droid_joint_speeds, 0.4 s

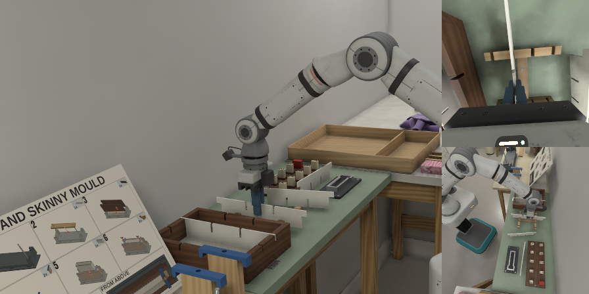R joints -21 49 78 0 54 1, 662 229 40, -1 0 -100, 35 -94 0, 3. Torso joints 506. Camera -549 1188 662, 79 -55 -27, -59 -80 -8

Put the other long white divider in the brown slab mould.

[0.00, -0.11, -0.03, 0.00, 0.13, 0.00, 1.00, 0.000]
